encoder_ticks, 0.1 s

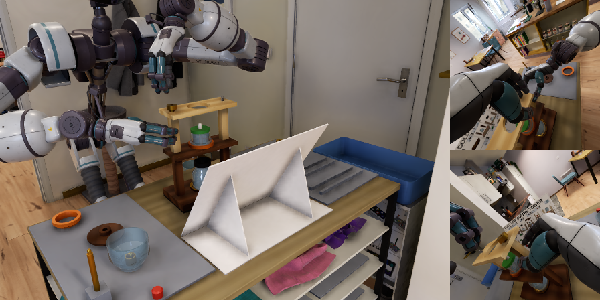R joints 63 59 -47 125 48 -22 99, 669 -69 248, 9 96 -26, 100 -9 0, 36, tips 21 30 153, 29 86 154, 5 86 154. L joints 108 36 -59 121 78 -85 29, 603 -22 367, 1 1 -100, -62 78 0, 39, tips 22 -28 153, 33 -88 154, 9 -88 154. Torso joints 448. Base. Camera 1548 -568 588, -72 58 -38, 64 77 -3
2760,2724,1518,3469,2598,1799,3178,36,21,30,153,29,86,154,5,86,154,3277,2457,1381,3420,2938,1085,2377,39,22,-28,153,33,-88,154,9,-88,154,448,0,0,2048

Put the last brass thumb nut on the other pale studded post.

2779,2790,1511,3484,2646,1830,3143,44,21,26,153,29,90,154,5,90,154,3255,2518,1404,3497,2961,1081,2395,39,22,-29,153,34,-88,154,9,-88,154,448,0,0,2048
